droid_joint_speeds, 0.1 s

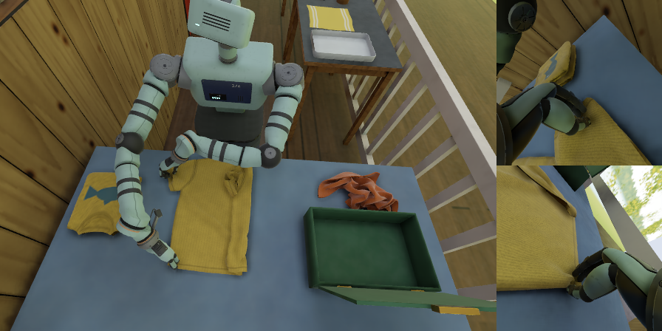R joints 75 34 -43 50 98 -62 -24, 717 -139 813, 15 1 -99, 56 83 9, 15, tips 12 26 104, 18 54 105, 4 53 105. L joints 84 8 -73 94 67 -76 61, 383 -209 812, 0 0 -100, -43 90 0, 9, tips 13 -30 103, 17 -51 104, 4 -51 104. Torso joints 170. Base. Camera 875 85 1697, -53 2 -85, -5 100 5

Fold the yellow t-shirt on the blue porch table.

[0.00, 0.00, -0.01, 0.02, -0.01, 0.00, 0.03, 1.00, 0.006, 0.059, -0.026, -0.005, -0.034, -0.018, 0.000, -0.020, -0.008, 0.00, 0.00, 0.00, 0.01, 0.00, 0.00, 0.00, 0.82, 0.000, 0.009, 0.002, 0.000, 0.000, 0.000, 0.000, 0.000, 0.000, 0.000, 0.000, 0.000, 0.00]
